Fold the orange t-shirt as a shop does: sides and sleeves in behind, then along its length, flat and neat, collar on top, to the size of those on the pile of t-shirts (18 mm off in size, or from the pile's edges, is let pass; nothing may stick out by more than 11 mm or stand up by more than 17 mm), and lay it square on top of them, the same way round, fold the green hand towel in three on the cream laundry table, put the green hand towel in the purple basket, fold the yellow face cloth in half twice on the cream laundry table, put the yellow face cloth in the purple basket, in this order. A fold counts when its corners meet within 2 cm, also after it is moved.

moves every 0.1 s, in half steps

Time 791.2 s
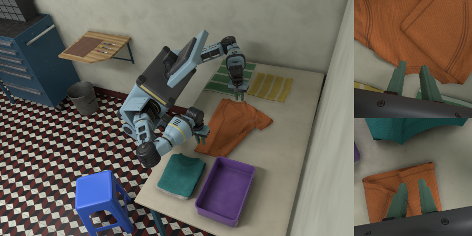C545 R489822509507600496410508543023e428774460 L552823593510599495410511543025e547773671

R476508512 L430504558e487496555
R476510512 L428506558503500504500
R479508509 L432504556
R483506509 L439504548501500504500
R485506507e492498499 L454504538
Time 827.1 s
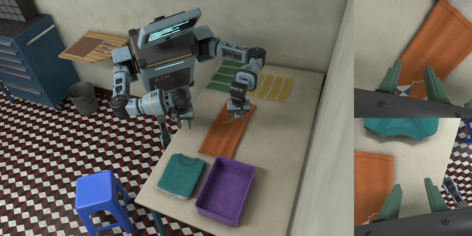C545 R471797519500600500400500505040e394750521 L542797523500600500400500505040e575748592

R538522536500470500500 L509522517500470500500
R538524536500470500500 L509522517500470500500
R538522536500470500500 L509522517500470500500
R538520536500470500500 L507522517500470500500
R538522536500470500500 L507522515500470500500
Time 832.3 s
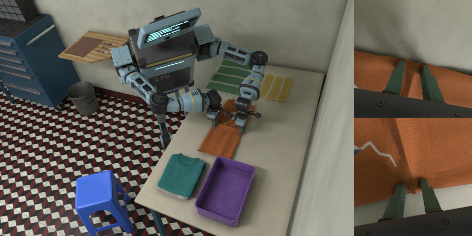C545 R513838560500600500455500411028e438770543 L551838540500600500455500411028e582766608

hold
R500508500500500500494 L500506500500500500493
hold
hold
hold
R500508498500500502494 L500506502502500500494
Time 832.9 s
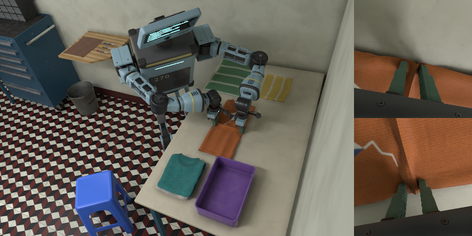C545 R513838560501600500455500411022e438770543 L550838540500600500455499411022e582766608

hold
hold
R498508500500500500500
R498508500500500500493 L500506500500500500494
hold
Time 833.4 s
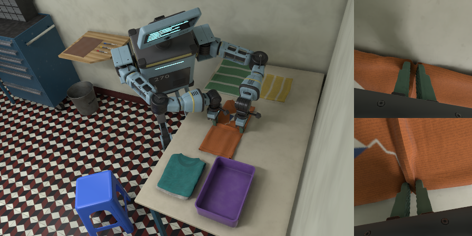C545 R513838560500600500455500411011e438770543 L550838540500600500455500411011e581766607

R500508498
hold
R500508498500500500495 L502506502500500500494
R500508498500500500495 L502506502500500500494
hold
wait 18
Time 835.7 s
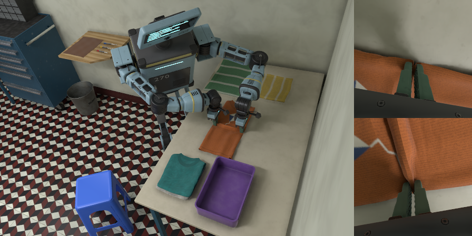C545 R513838559501600500455500411007e438770543 L550838540500600500455499411007e582766608

R498498500 L502496500502498498500
R498486500502500500500 L502484502504498497500
R500468500504500499500 L502468500504500497500
R500454500504500499500 L502456500504500497500
R498446500506500497500 L500448500504500497500
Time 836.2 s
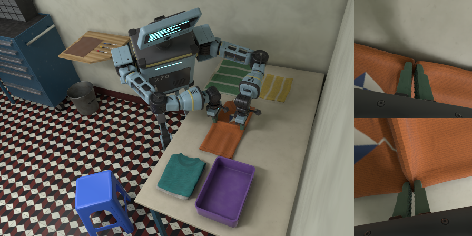C545 R513831560501600502455503411007e437767541 L551831540502600503455503411007e582763607

R498444500506500497500 L500444500506500497500
R500442500506500497500 L500442500506500497500
R500440502506500497500 L500440500506500499500e500470490
R498440500506500497500 L500442502508500497500
R498442500506500497500 L500442502508500497500
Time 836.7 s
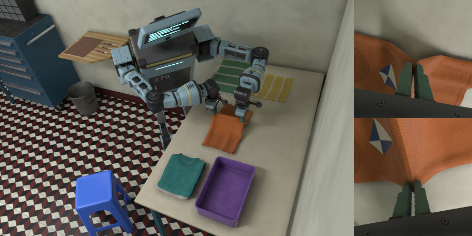C545 R512814560505600507456509411007e434761537 L551814540504600508455509411007e582757605

R498440502508500497500 L500440500508500497500
R498440502508500497500 L500440500508500497500
R498440500508500497500 L498440500508500497500
R496440503508500497500 L496440503507500495500
R496440503508500497500 L494440503507500495500e491466481
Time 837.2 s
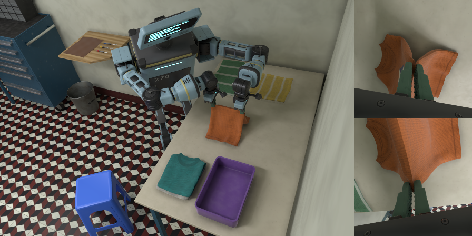C545 R512798560508599514456516412007e432754535 L550798540507599514456516412006e581750601

R494440503508500497500 L494440503508500497500e491452485
R494442503508500497500 L494442503508500497500e490444486
R492444503508500497500 L495444505508500497500e488438488
R488442504e495486497 L491442508506500497500e489438494
R485442509504498499500e491484495 L486440510504498497500e489438498
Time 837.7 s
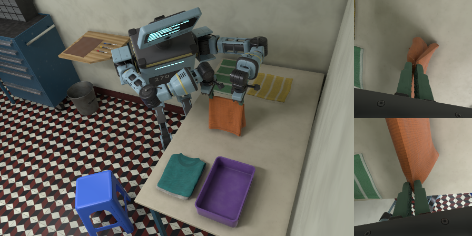C545 R509782561510597520456522413007e430748534 L548782541510597520457522413006e578735598

R478444514e487470492 L478444516504498497500e488440502
R470446515502498500500e476452488 L472448517e487440504
R464460516502498500500e471462486 L467460520502498500500e487448504
R460474519502496500500 L463472522502496500500e490466504
R457482521 L459482525
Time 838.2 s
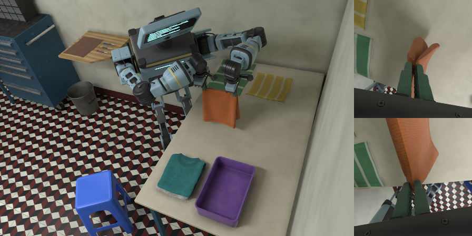C545 R500770565510597522459524412007e425740531 L539770547510597522459524412006e575721599

R453486522500498500500 L456486527500498500500
R451492524500498500500 L454490528500496500500
R453494524500496500500 L456494526
R462496518 L465498520
R472500513 L474498516
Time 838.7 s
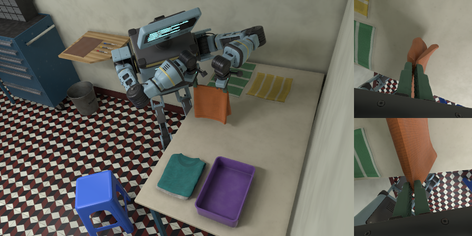C545 R488768571510597522461524411007e417740527 L528768553510597522460524411006e573719598

R485500509 L485500509
R496500503 L496500503
hold
hold
hold
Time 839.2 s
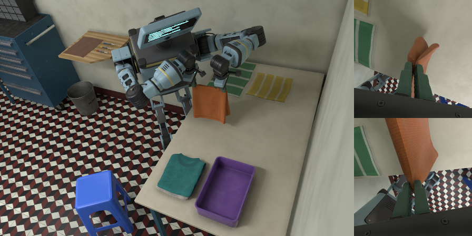C545 R487768571510597522461524411007e416740527 L527768554510597522460524411006e573718598

hold
hold
L500500500
hold
hold
